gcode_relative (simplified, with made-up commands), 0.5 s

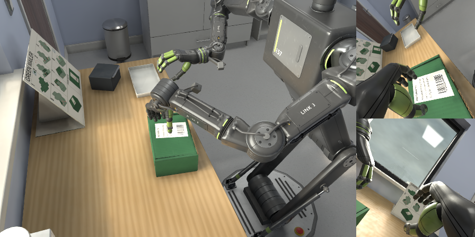R 441 -245 993, 77 5 -64, 64 4 77, 58, tips 15 10 124, 21 83 126, 4 83 125, -12 84 122, -27 86 109. L 507 -32 938, -6 6 -100, -6 100 7, 66, tips 15 -11 125, 21 -89 125, 4 -94 125, -12 -83 122, -27 -85 109. Base. Camera 684 717 1641, -21 -72 -66, -96 29 -1

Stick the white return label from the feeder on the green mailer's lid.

T1 G91 G1 X-0.3 Y1.1 Z0.4
T2 G91 G1 X4.6 Y110.2 Z40.9 A-9.9 B-3.3 C13.0 S58.3
T2 M100 (index) 0.0 1.4 0.0
T2 M100 (middle) 0.0 3.4 -0.2
